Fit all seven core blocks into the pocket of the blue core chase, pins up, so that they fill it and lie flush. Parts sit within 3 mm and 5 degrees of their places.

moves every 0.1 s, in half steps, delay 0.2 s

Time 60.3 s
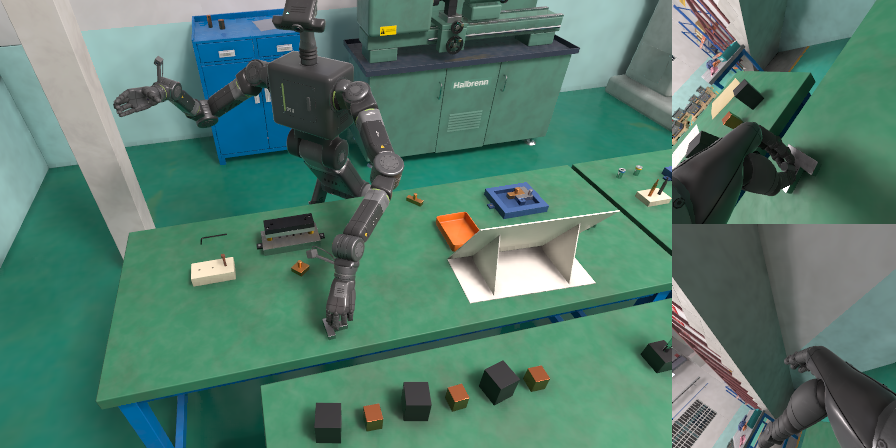C540 R345651575538487408408489463096t515488623i521606624m504606625r487607622l472604602e360716684 L498760445500600500523500597008t515466625i525445626m507443626r490460566l479461559e539695537

Lt503475492i497507496m500509496l501500497
Lt502481494i498507497m500508497r500500497
Lm500509496r500500497l501499497
Lt502483494r500500497
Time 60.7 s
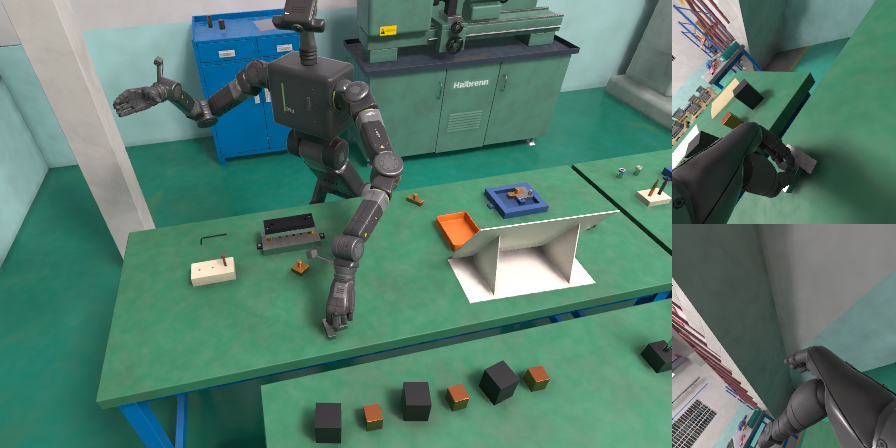C540 R345651575538487408408489463096t515488623i521606624m504606625r487607622l472604602e360716684 L498761445500600500523500597004t515463624i524445625m506443625r490460564l479461557e539695537

Li498508497r500500497l500500498
Lr500500497l500500498
Ll501502500
hold
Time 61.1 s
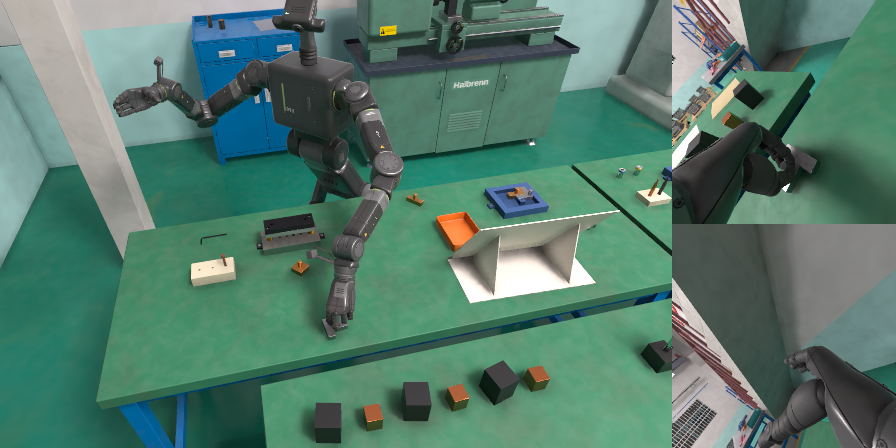C540 R345651575538487408408489463096t515488623i521606624m504606625r487607622l472604602e360716684 L498761445500600500523500597004t515463625i524445625m506442625r491460560l479460554e539695537

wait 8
L502488501
L503474502
L503446502
L501424503
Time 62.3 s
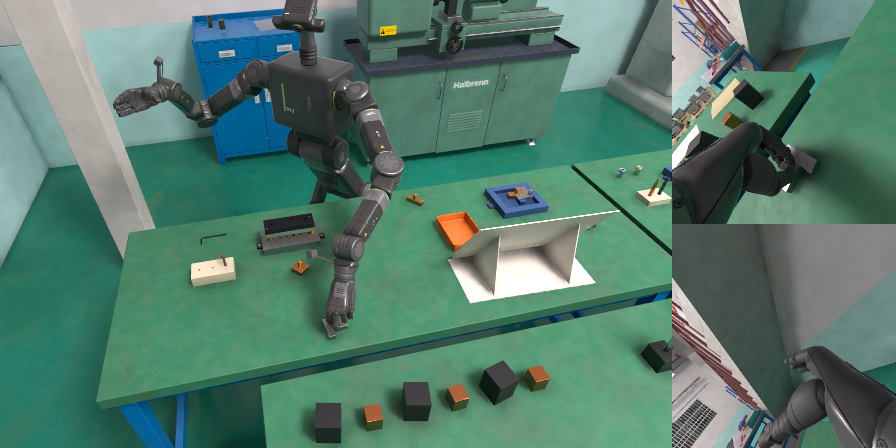C540 R345651575538487408408489463096t515488623i521606624m504606625r487607622l472604602e360716684 L498759445500600500523500597004t515463624i524445625m506442625r491460559l480462554e540694537

L498412503
L500418504e516464496
L499446502
L499474502
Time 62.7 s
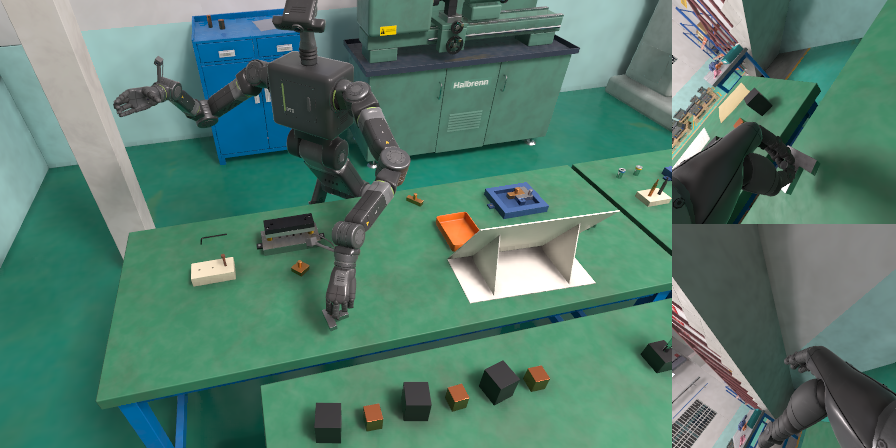C540 R345651575538487408408489463096t515488623i521606624m504606625r487607622l472604602e360716684 L498745445500600500523500597004t515463624i524445625m506442626r491460559l480462554e544688537

hold
hold
hold
L503484514
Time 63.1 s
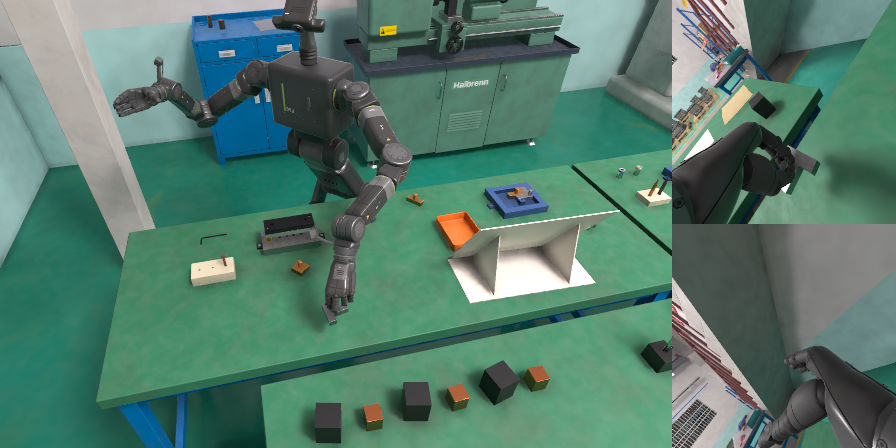C540 R345651575538487408408489463096t515488623i521606624m504606625r487607622l472604602e360716684 L498742445500600500523500597004t515463624i524445625m506442626r491460559l480462554e544687536

L506470529499496502500
L511450556498492503500
L515434579497488505500
L521432604495484504500
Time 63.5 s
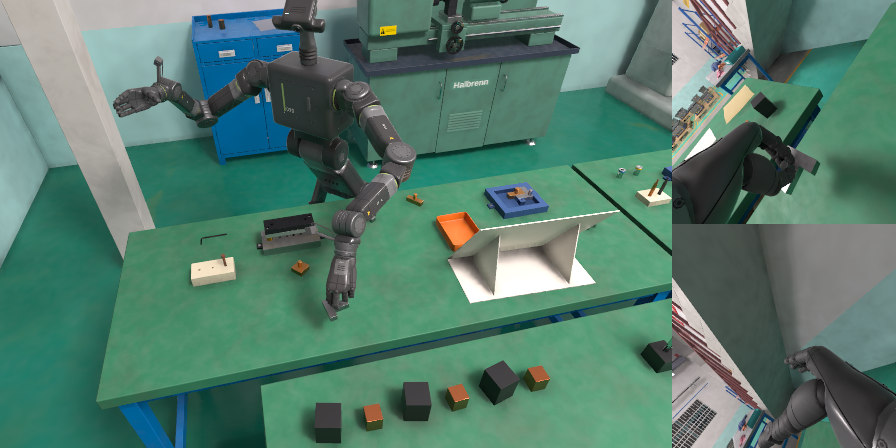C540 R345651575538487408408489463096t515488623i521606624m504606625r487607622l472604602e360716684 L499738450499600500520501598004t515463624i524445625m506442626r491460559l480462554e551685538

L523444620495480504500
L524464629497478505500
L522480628497478505500
L519492615498482503500
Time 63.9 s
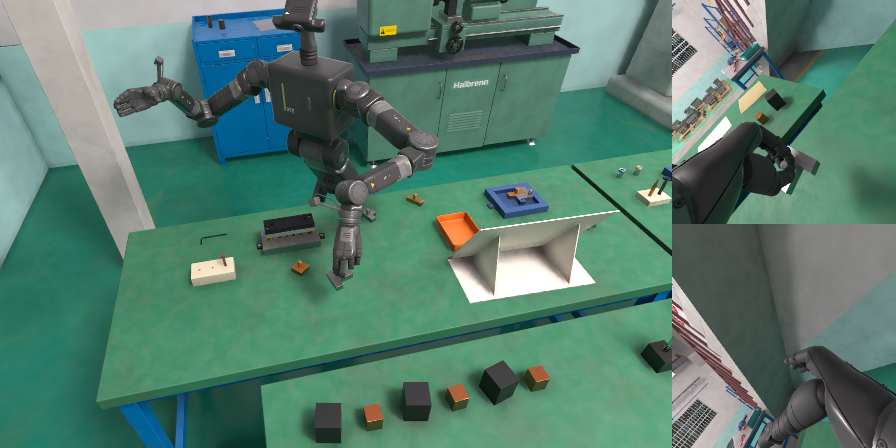C540 R345651575538487408408489463096t515488623i521606624m504606625r487607622l472604602e360716684 L503728472496600495508505600004t515463624i524445625m506442626r491460559l480462554e570680548

L516496597498484503500
L513496571501488503500
L508498545
L504498521500498500500
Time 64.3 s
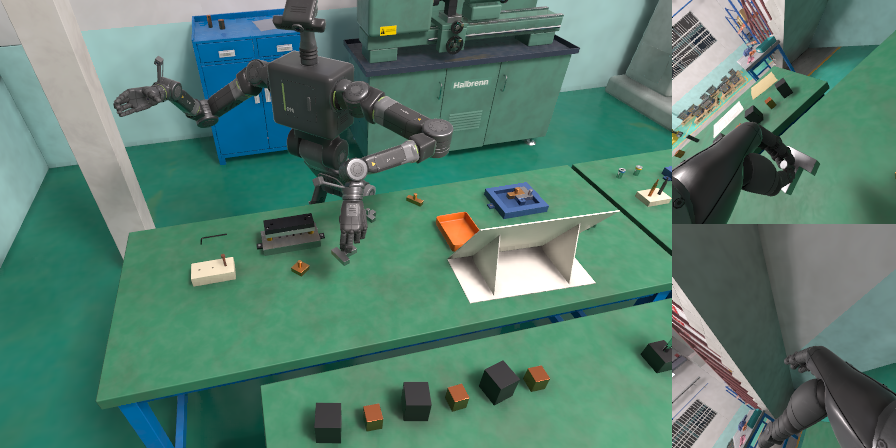C540 R345651576538487408408489463096t515488623i521606624m504606625r487607622l472604602e360716684 L507727491494600493496507600004t515463624i524445625m506442626r491460559l480462554e579676556

hold
hold
L499496502
hold
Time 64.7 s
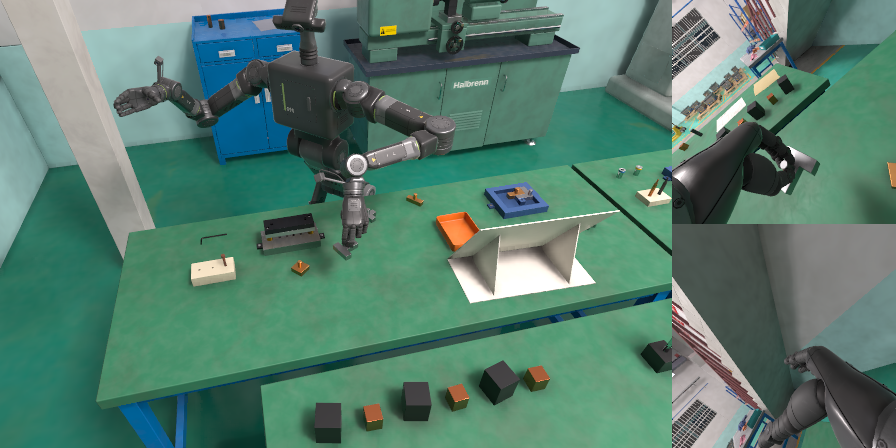C540 R345651575538487408408489463096t515488623i521606624m504606625r487607622l472604602e360716684 L508727494494600493495507600004t515463624i524445625m506442626r491460559l480462554e581675557

hold
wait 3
B498501504
B493504515
L501496503 B486508531
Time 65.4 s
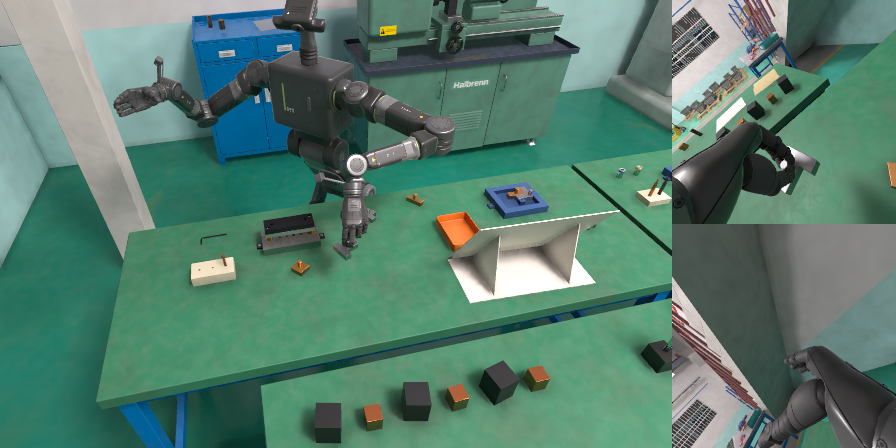C540 R345651575538487409408489463096t515488623i521606624m504606625r487607622l472604602e360716683 L508727494494600493495507600004t515463624i524445625m506442626r491460559l480462554e581675558

B479512547
B473514559
B470516565
B469517568
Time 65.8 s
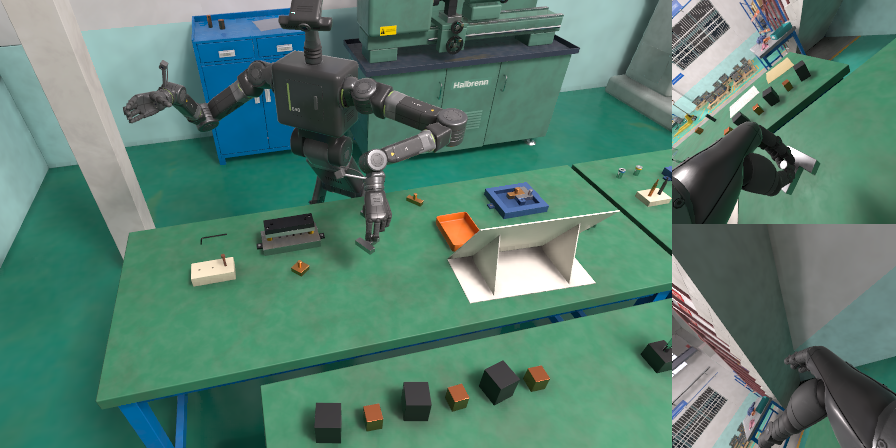C540 R364651563550487414413489451096t515488623i521606624m504606625r487607622l472604602e364716673 L536727504496600492482507598004t515463624i524445625m506442626r491460559l480462554e600675577

B470516566
B472514561
B477512549
B484509536
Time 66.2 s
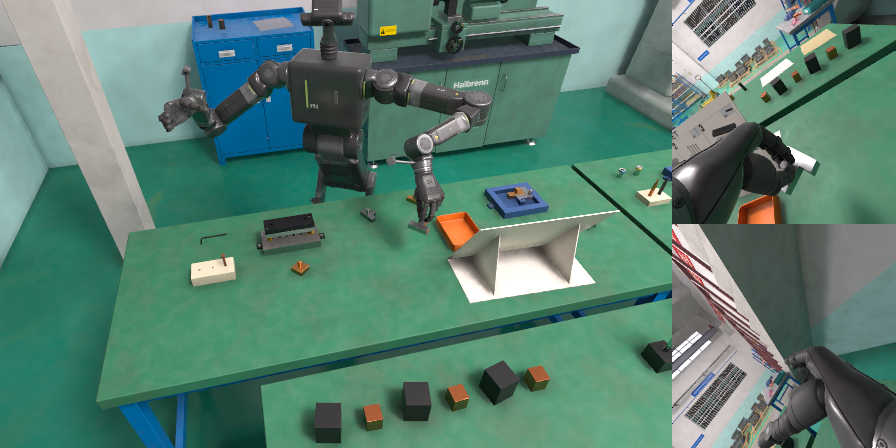C540 R396650551566487426425489435096t515488623i521606624m504606625r487607622l472604602e374716658 L576728526497600491463507593004t515463624i524445625m506442626r491460559l480462554e624675610

B492505520
B496503510
B495506515
B491513531
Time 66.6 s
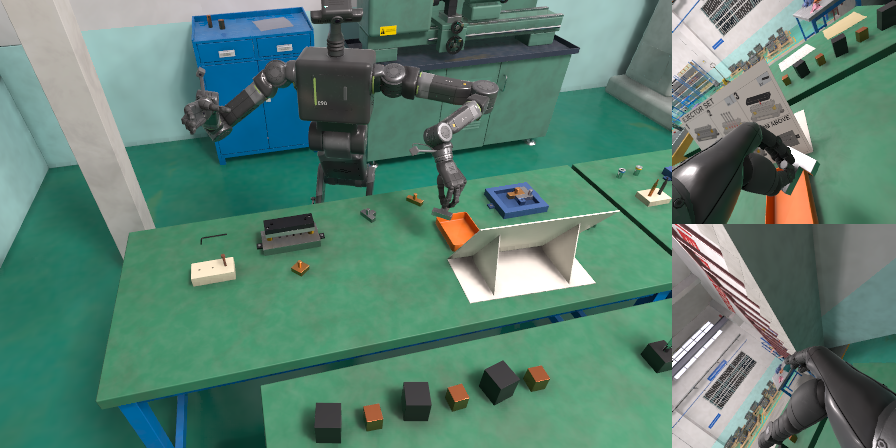C540 R408651548571487431430489430096t515488623i521606624m504606625r487607622l472604602e378716653 L589727537497600491457507590004t515463624i524445625m506442626r491460559l480462554e631675624

B485520547
B480526559
B478528566
B477528568
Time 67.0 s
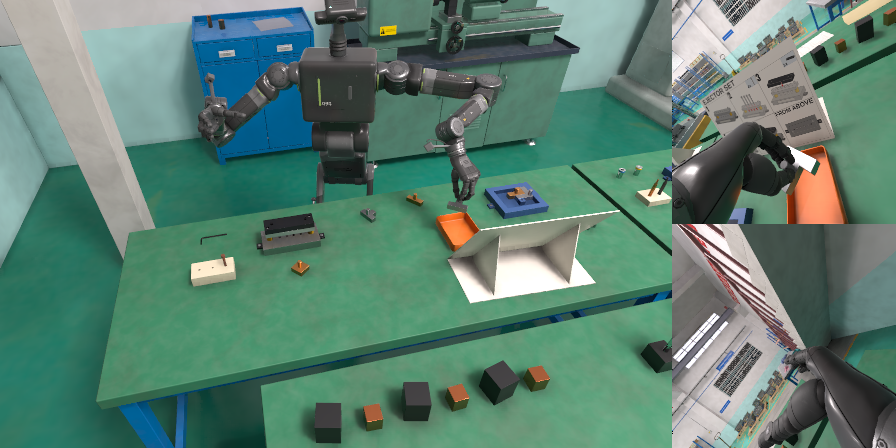C540 R431651541579487441439489421096t515488623i521606624m504606625r487607622l472604602e389716642 L613727554499600491445507583004t515463624i524445625m506442626r491460559l480462554e644675646

B478527565
B481525559
B485519547
B490513533
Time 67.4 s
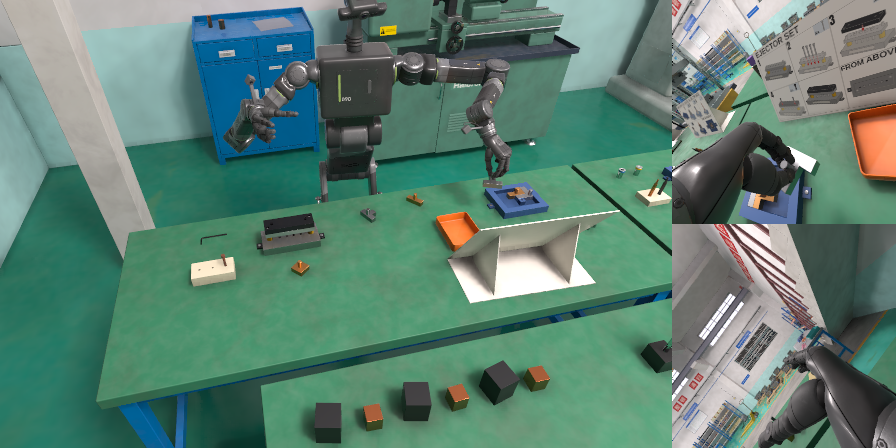C540 R470650539589487457456489411096t515488623i521606624m504606625r487607622l472604602e408716629 L646727586500600491430507571004t515463624i524445625m506442626r491460559l480462554e657675682

B495506515
hold
hold
hold
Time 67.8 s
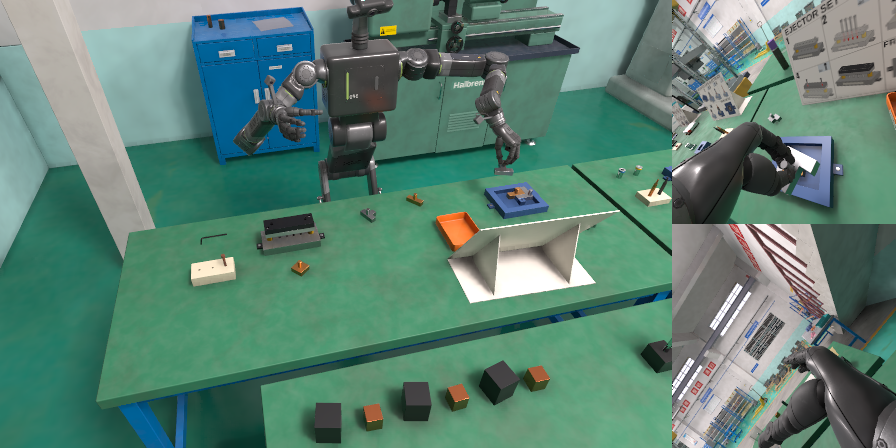C540 R482651540592487463461489409096t515488623i521606624m504606625r487607622l472604602e415716626 L654727598501600490426507567004t515463624i524445625m506442626r491460559l480462554e660675694

hold
hold
hold
hold
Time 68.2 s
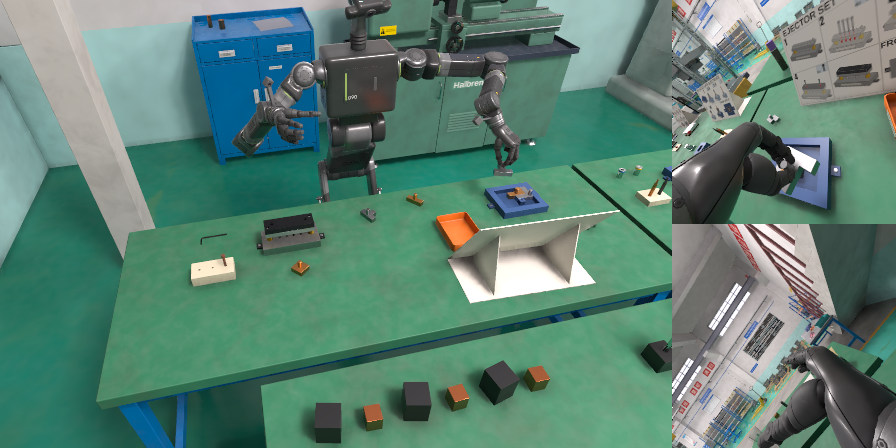C540 R481651539592487462461489409096t515488623i521606624m504606625r487607622l472604602e415716625 L654727597501600491426507567004t515463624i524445625m506442626r491460559l480462554e660675693

hold
L507498493500494500500
L519504484498488499500
L539520467497476501500
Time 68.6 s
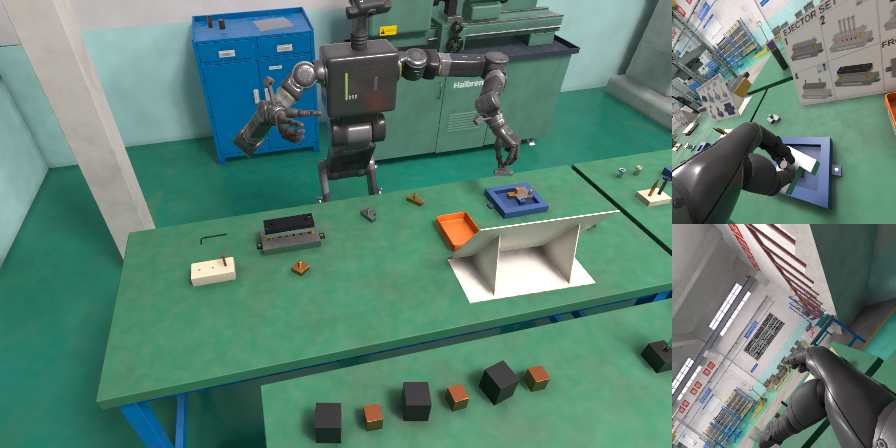C540 R481651539592487463461489409096t515488623i521606624m504606625r487607622l472604602e415716625 L654728597501600491425507566004t515463624i524445625m506442626r491460559l480462554e660676693

L553538455497466501500
L559560449497460501500
L555574452497464498500
L538576469497474498500
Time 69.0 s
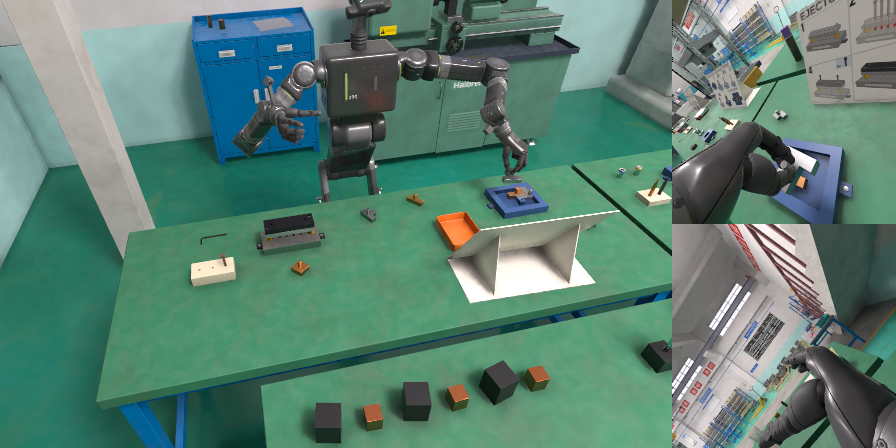C540 R481651539592487462461489409096t515488623i521606624m504606625r487607622l472604602e415716625 L664735588502599490413507549004t515463624i524445625m506442626r491460559l480462554e659682683

L521570485498484499500
L508552495
L502532501
L499512502
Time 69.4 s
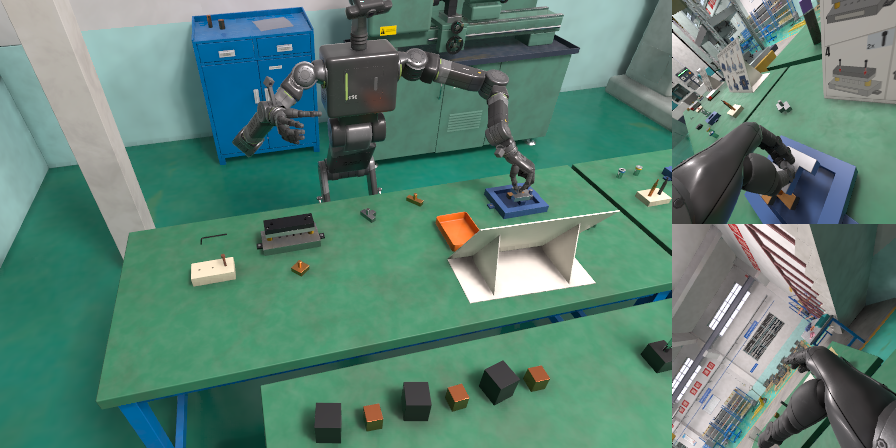C540 R482651539592487462461489409096t515488623i521606624m504606625r487607622l472604602e415716625 L669750584503599490408507538004t515463624i524445625m506442626r491460559l480462554e657689676

hold
hold
hold
hold
